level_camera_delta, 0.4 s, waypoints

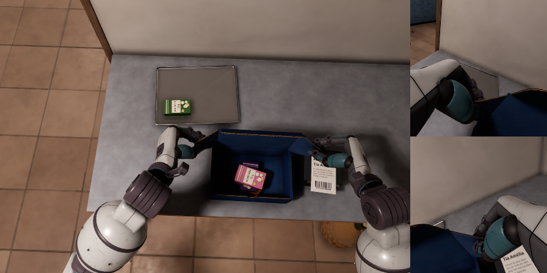R 317 853 287, -65 67 36, 55 8 83, 0, tips 20 48 152, 29 65 154, 5 67 154. L -9 851 305, 69 66 29, 45 -8 -89, 0, tips 21 -48 153, 31 -65 155, 6 -67 155. Base. Camera 1044, 1 94 35, 100 -1 0

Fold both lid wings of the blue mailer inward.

R482502488494533506500t503517494i500488495m501494498 L517502486493467495500t502482494i499512495m500508497 B500500500
